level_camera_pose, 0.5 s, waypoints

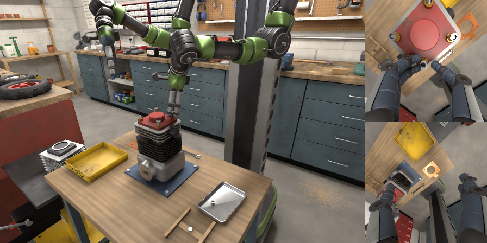R -282 164 834, 0 100 0, -28 0 96, 126, tips 0 -75 146, 12 74 147, -12 74 147. L -48 292 692, -20 98 -2, -9 0 100, 19, tips 0 19 145, 12 -18 147, -12 -17 147. Base. Camera 549, -2 44 90, 100 4 0
R429541458500600500472500596126t500500500i500500500m500500500 L488573423480598498491500600019t500500500i500500500m500500500 B500500500

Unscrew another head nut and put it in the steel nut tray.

R430541458500600500472500596126 L488573423477597506524500597010t500496500i500505500m500505500
